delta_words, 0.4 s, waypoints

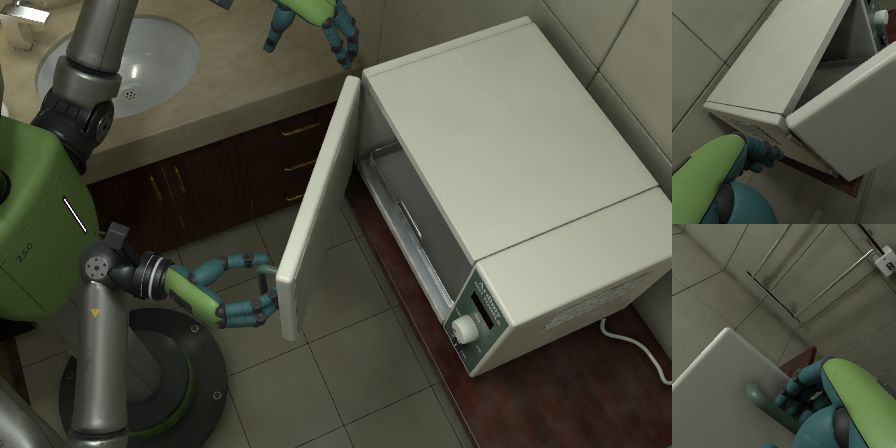R -66 838 356, 90 8 42, 42 -1 -91, 34, tips 15 21 124, 22 71 125, 5 70 125, -13 68 122, -27 72 110. L -17 747 676, 0 100 0, -98 0 20, 96, tips 15 12 123, 21 -106 124, 4 -106 125, -13 -107 122, -28 -104 102. Camera 981, 3 89 46, 100 -3 0

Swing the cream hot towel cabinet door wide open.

R left 26 up 3 near 18 tipaway 0 open 2t500500500i500501500m499503501r500505500l500502500 L right 0
